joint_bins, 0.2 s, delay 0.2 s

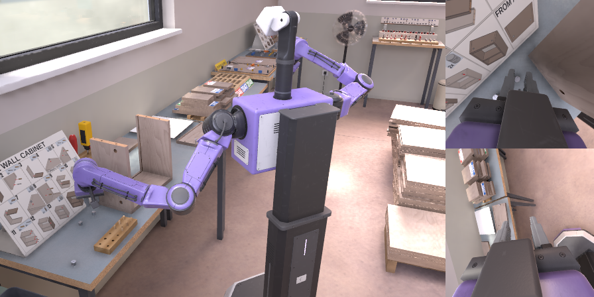R joints 95 72 121 127 -57 -121 145, 470 -280 1175, 60 -4 -80, -65 -61 -45, 44. L joints 144 144 68 92 39 107 91, 255 683 855, 49 -8 -87, -16 -99 0, 23. Torso joints 739. Base. Camera -1088 813 1663, 81 -41 -42, -44 -90 1

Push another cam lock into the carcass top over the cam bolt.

128 128 128 128 128 127 128 120 124 127 124 126 135 119 131 63 128 128 128 128
